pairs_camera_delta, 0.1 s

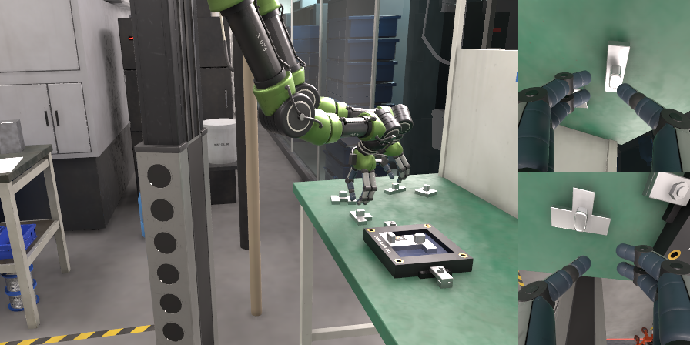R 298 76 1300, -9 98 18, 41 20 -89, 28, tips 0 -23 146, 12 22 146, -12 22 146. L 496 14 1558, 29 90 33, -47 -17 87, 29, tips 0 24 145, 12 -22 147, -12 -22 146. Base. Camera 549, -2 -96 -29

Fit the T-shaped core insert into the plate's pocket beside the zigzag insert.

R: position x=+16 y=+7 z=+37 rotation rx=-1.0 ry=+14.0 rz=+6.0 grip=+1 thumb thumb_x=+0 thumb_y=+0 thumb_z=+0 index index_x=+0 index_y=+0 index_z=+0 middle middle_x=+0 middle_y=+0 middle_z=+0 | L: position x=+1 y=-2 z=+17 rotation rx=+0.2 ry=-0.9 rz=-0.4 thumb thumb_x=+0 thumb_y=+0 thumb_z=+0 index index_x=+0 index_y=+0 index_z=+0 middle middle_x=+0 middle_y=+0 middle_z=+0 | base forward=+0 left=+0 turn_left=+0.0
